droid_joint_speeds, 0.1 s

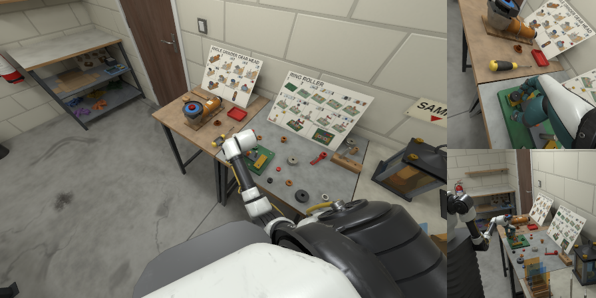R joints 10 3 96 -9 -71 19, 501 -277 52, 0 0 -100, 95 -31 0, 34, tips 15 23 124, 25 77 126, 6 68 124, -10 40 66, -21 39 59. Torso joints 456. Base. Head -22 52. Camera 63 -32 701, 57 -23 -79, -38 -93 0

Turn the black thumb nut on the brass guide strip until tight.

[0.24, -0.46, -0.33, -0.45, 0.09, -0.02, 0.70, 0.000, 0.000, 0.000, 0.000, -0.020, -0.001, 0.000, 0.040, 0.011, 0.000, 0.000, 0.000, 0.000, 0.000, 0.000, 0.000, 0.000, 0.000, 0.00, 0.00, 0.00]
